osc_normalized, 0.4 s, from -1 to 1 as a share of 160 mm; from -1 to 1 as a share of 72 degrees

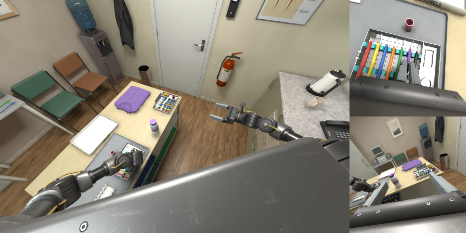R 478 -378 298, 69 71 -16, 70 -70 -15, 110. L 419 239 38, 36 46 -81, 78 -63 -1, 7. Base. Camera 119 -19 881, 54 -15 -83, -26 -96 0

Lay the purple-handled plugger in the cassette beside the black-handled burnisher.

[0.000, 0.000, 0.000, 0.000, 0.000, 0.000, -1.00, -0.004, 0.005, -0.045, 0.000, 0.000, 0.000, 1.00, 0.000, 0.000, 0.000]
